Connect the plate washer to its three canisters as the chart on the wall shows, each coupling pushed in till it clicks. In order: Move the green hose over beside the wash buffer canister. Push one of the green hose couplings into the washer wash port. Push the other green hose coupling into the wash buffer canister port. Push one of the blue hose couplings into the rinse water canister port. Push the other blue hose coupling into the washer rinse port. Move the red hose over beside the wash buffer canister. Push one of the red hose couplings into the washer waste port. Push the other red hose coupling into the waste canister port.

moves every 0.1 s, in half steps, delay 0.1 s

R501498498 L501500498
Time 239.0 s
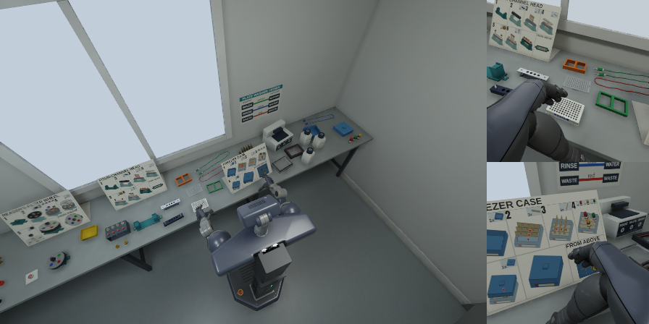C553 R527853462436573524514481597096t515488623i521606624m504606625r487607622l472604602e561871364 L431846403530572562589503454096t515512623i521394624m504394625r487393622l472396602e472870319

Rm500498500
Ri498500500m500481499r500489501l500498501 L500498498
Ri496500500m500456485r500458494l502476507
R500500498i495500500m502446462r502437467l506446496
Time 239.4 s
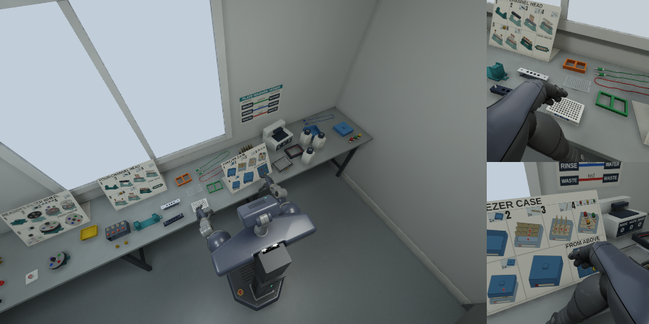C553 R527853462436573524514481597096t515488623i520606624m504593625r487598623l472602604e561871364 L431846403530572562589503454096t515512623i521394624m504394625r487393622l472396602e472870319

Rm502461457r503451448l507440468
Ri498500500m502484470r502479458l505463455
Rl501490466
Rm500499494l500501485
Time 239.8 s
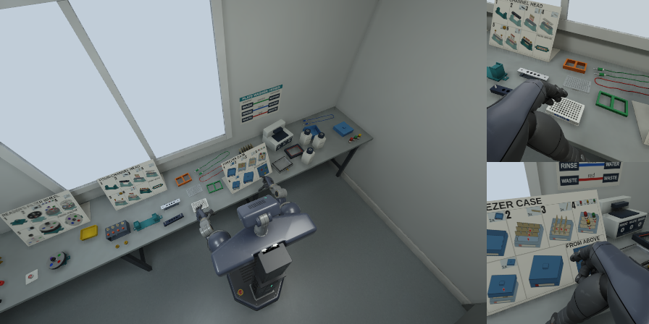C553 R527853462436573524514481597071t515488623i516604624m506544581r490539574l479538576e561871364 L431846403530572562589503454096t515512623i521394624m504394625r487393622l472396602e472870320

Rt500501500i500499500m500500496r500501495l500502494
R502490500504498499500t500509501i500491501 L495490497501502504500
R504474499507496496500t500514501i500488501 L486476493502504508500
R511458501513492493500t500514499i500485495 L464464489504508516500
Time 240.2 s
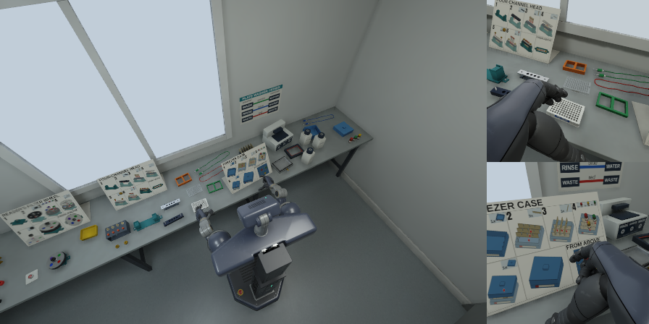C553 R527852462437573524513479597062t515494624i515599625m506544575r490540566l478539560e561871364 L431845403530572562588505453096t515512623i521394624m504394625r487393622l472396602e471870320

R517446504520488489500t500512493i500486489 L435454481508514523500
R522438507526486487500t500513485i500487483 L417452476508514523500
R526432506526486487500t501510485i501489488 L411454473506514523500
R531430507526486487500t501511489i501490494 L411458473505512521500
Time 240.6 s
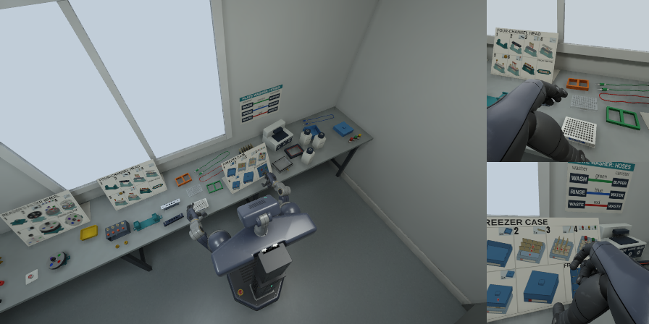C553 R531839463441574531502463593033t516513614i516579610m506544575r490540566l478539560e560871372 L415835399524574563581520446096t515512623i521394624m504394625r487393622l472396602e461871332

R531430509526484487500t501511495i501490499 L411458473507512521500
R531432509526484487500t501509498i501495500 L411460473505512521500
R531436509526486487500t500502500i500497500 L411460473505510521500
R526446506524486488500 L411460473507510521500
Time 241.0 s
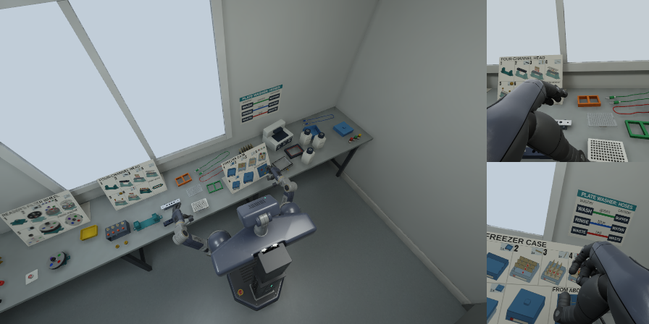C553 R538824466444574538487446583017t517524606i517569608m506544575r490540566l478539560e562869387 L395826393518574564571535439096t515512623i521394624m504394625r487393622l472396602e442867342

R519456503522486488500t500499500 L411462473507512521500
R515470502518490491500t500503500i500499500 L415464476506512523500
R511482501513492495500t500502499i500497499 L424466478506512525500
R506492500507496496500t501507498i502491497m500500497r500500498l501500498 L444474483505512521500
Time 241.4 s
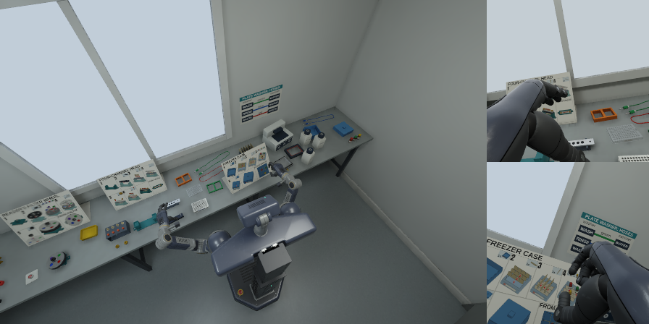C553 R542816467446572544476437574017t517524606i517568608m506544574r490540566l478539560e565866396 L377819389513574566560548436096t515512623i521394624m504394625r487393622l472396602e425859345

Rt500502499i500498499m500500499r500500499l501500500 L468486490504508516500
Rt500500501i499503501m500500501r500500501 L488494495504504509500
R501500498500500502500i499505502r500500501
hold
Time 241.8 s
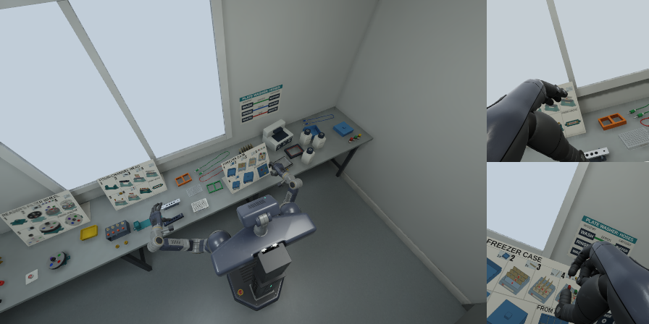C553 R542815467447571546473435571012t517527606i517566607m506544574r490540566l479539559e566866397 L369815387509572568549557434096t515512623i521394624m504394625r487393622l472396602e419855344

hold
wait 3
R503498497 L503498497
hold
hold
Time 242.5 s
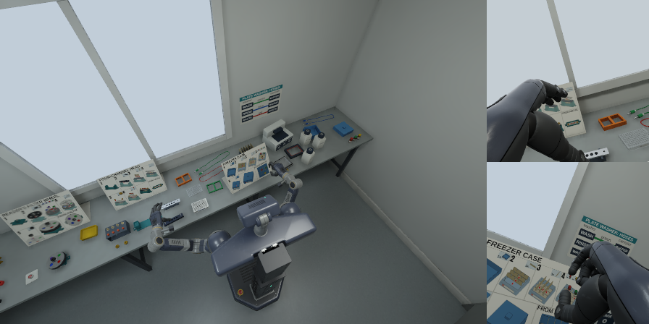C553 R542815467446571546474435571014t517527607i517567608m506544574r490540566l479539560e566866396 L369815387509572569549557434096t515512623i521394624m504394625r487393622l472396602e419855344

hold
B502501503
B508504511
B515509522
B523514533
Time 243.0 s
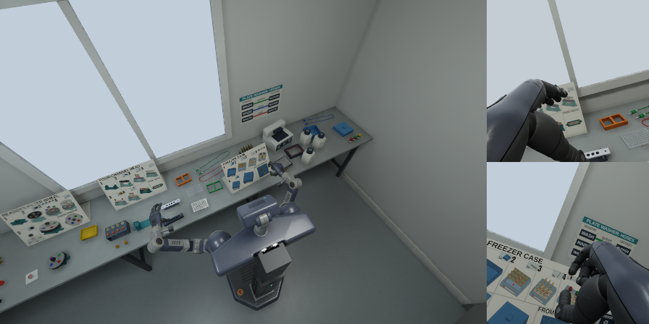C553 R540815468445571545473434571014t517527607i517567608m506544574r490540566l479539560e564866398 L368815385507572569550557435096t515512623i521394624m504394625r487393622l472396602e418855344

B530519543
B535523552
B540526560
B544529566
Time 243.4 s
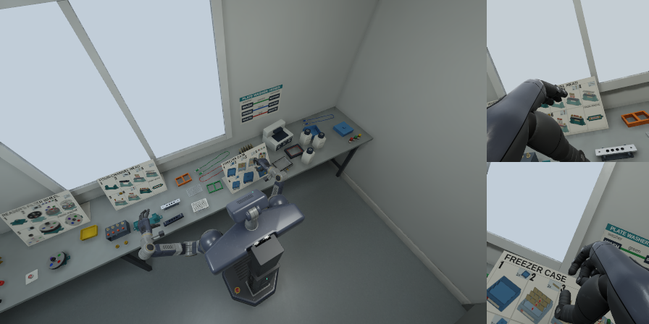C553 R510815478440571537464435567014t517527607i517567608m506544574r490540566l479539560e542866411 L349815374499572569558557441096t515512623i521394624m504394625r487393622l472396602e405855339

B547531571
B549533575
B551534577
B552534577
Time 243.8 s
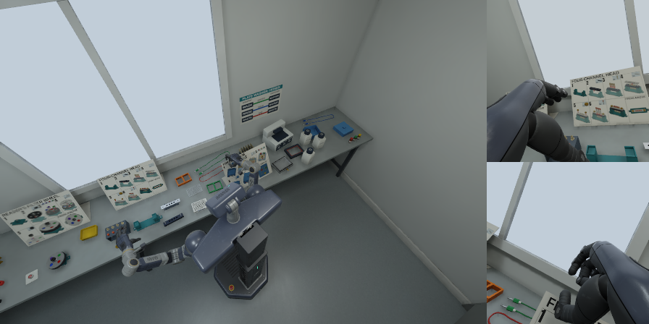C553 R465815485434571526452435559014t517527607i517567608m506544574r490540566l479539560e504866427 L326815353486572568568557453096t515512623i521394624m504394625r487393622l472396602e385855327

B551534576
B548533573
B545530569
B541527563
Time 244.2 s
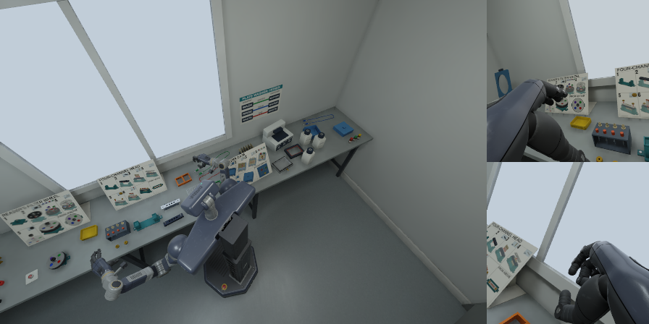C553 R399816481430571508438435544014t517527607i517567608m506544574r490540566l479539560e458866435 L300816317469572562578557472096t515512623i521394624m504394625r487393622l472396602e366855309

B537524556
B532520547
B526516537
B518511527
